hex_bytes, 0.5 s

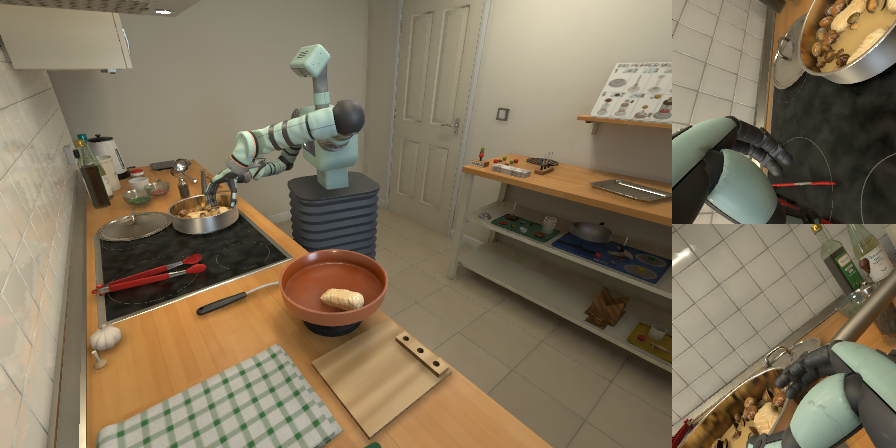R -479 434 1287, 1 10 -99, -100 0 -1, 46, tips 13 10 104, 18 69 105, 3 69 105. L -346 360 886, -5 96 -29, 98 -1 -21, 44, tips 13 -11 105, 18 -68 105, 3 -67 105. Base. Camera 1437, 0 44 90, 100 1 0

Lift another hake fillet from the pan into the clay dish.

7FF8027FC8008008006D7800800800800800800800800800C263A8703942806BFC74B800800800800800800800800800800800800
